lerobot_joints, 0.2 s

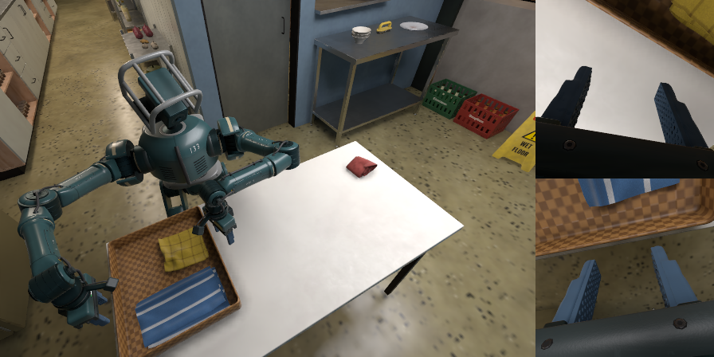R joints 114 34 -110 61 -69 96 104, 572 -279 964, -2 0 -100, 98 18 -2, 50. L joints 106 29 -89 99 104 -96 6, 442 86 949, 3 0 -100, -90 -43 -2, 62. Torso joints 263. Base. Camera 931 105 1700, -66 20 -72, 32 95 -4
{"right_j1.pos": 114.3, "right_j2.pos": 33.9, "right_j3.pos": -110.3, "right_j4.pos": 61.1, "right_j5.pos": -69.0, "right_j6.pos": 95.6, "right_j7.pos": 104.0, "right_grip.pos": 45, "left_j1.pos": 106.4, "left_j2.pos": 28.8, "left_j3.pos": -89.0, "left_j4.pos": 98.5, "left_j5.pos": 104.1, "left_j6.pos": -96.0, "left_j7.pos": 6.3, "left_grip.pos": 56, "t1.pos": 263.0, "forward.pos": 0.0, "left.pos": 0.0, "turn_left.pos": 0.0}

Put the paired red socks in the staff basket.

{"right_j1.pos": 113.9, "right_j2.pos": 32.5, "right_j3.pos": -110.2, "right_j4.pos": 55.8, "right_j5.pos": -69.6, "right_j6.pos": 96.2, "right_j7.pos": 100.2, "right_grip.pos": 45, "left_j1.pos": 109.0, "left_j2.pos": 38.4, "left_j3.pos": -89.4, "left_j4.pos": 107.5, "left_j5.pos": 104.4, "left_j6.pos": -96.6, "left_j7.pos": 13.1, "left_grip.pos": 63, "t1.pos": 265.2, "forward.pos": 0.0, "left.pos": 0.2, "turn_left.pos": 0.0}
